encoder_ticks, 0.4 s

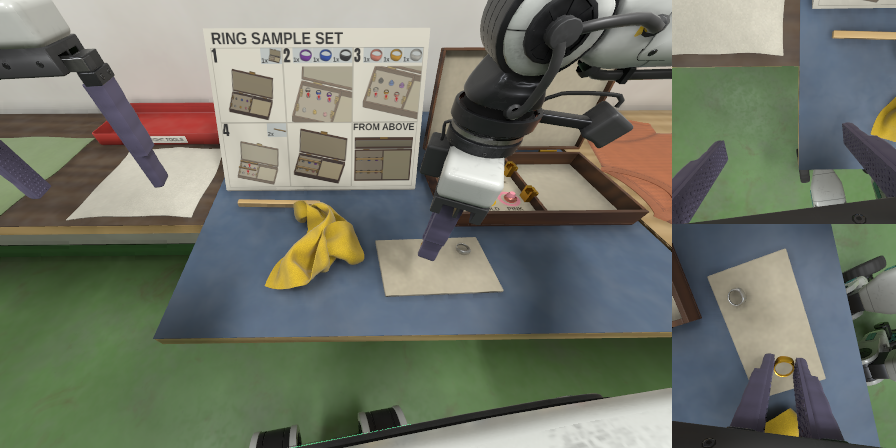R joints 123 49 -104 125 -67 87 -165, 345 -182 80, 1 0 -100, -84 54 -1, 22. L joints 143 42 -123 97 -53 92 -136, 430 241 181, 0 0 -100, 0 -100 0, 128. Torso joints 208. Base. Head -9 49. Camera 147 -11 375, 65 -10 -75, -15 -99 0
3443,2607,860,3469,1285,3037,176,22,3670,2531,643,3155,1440,3095,503,128,208,0,0,2048,1950,2602

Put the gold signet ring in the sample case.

3452,2700,822,3325,1252,3110,281,17,3670,2530,643,3155,1441,3095,503,128,208,0,0,2048,1950,2602
